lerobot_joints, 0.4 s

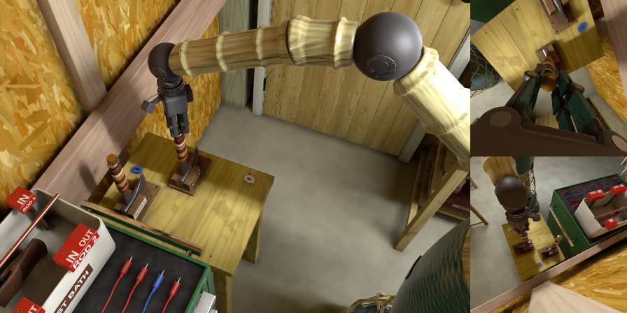R joints 133 -14 13 69 0 -63 139, 879 60 291, 0 0 -100, 87 -49 0, 23. Torso joints 559. Camera 285 525 1215, 36 -43 -82, -76 -65 0
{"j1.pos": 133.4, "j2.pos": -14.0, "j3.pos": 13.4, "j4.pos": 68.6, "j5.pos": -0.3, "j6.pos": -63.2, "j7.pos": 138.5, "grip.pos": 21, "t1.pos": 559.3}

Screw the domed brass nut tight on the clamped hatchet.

{"j1.pos": 132.6, "j2.pos": -11.1, "j3.pos": 17.7, "j4.pos": 68.6, "j5.pos": -6.2, "j6.pos": -63.4, "j7.pos": 122.6, "grip.pos": 32, "t1.pos": 558.6}
